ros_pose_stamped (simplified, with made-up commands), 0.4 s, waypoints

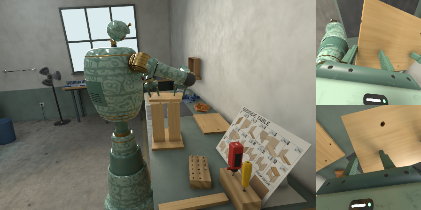R 458 -217 1030, -11 20 -97, -46 86 23, 62. L 355 -38 1031, 10 -22 -97, 47 -85 24, 63. Base. Camera -731 -1011 1443, 71 62 -32, 64 -77 -7
right_pose: {position: {x: 0.4581, y: -0.2165, z: 1.0303}, orientation: {x: 0.244, y: -0.963, z: -0.110, w: 0.029}}
right_gripper: {position: 0.0623}
left_pose: {position: {x: 0.3547, y: -0.0381, z: 1.0306}, orientation: {x: 0.961, y: 0.248, z: 0.023, w: 0.118}}
left_gripper: {position: 0.0628}
base: {forward: 0.0000, left: 0.0000, turn_left: 0.000}

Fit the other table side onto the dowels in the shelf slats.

right_pose: {position: {x: 0.4485, y: -0.1944, z: 1.0556}, orientation: {x: 0.231, y: -0.963, z: -0.135, w: 0.034}}
right_gripper: {position: 0.0591}
left_pose: {position: {x: 0.3618, y: -0.0325, z: 1.0580}, orientation: {x: 0.963, y: 0.230, z: 0.029, w: 0.140}}
left_gripper: {position: 0.0602}
base: {forward: 0.0000, left: 0.0001, turn_left: 0.000}
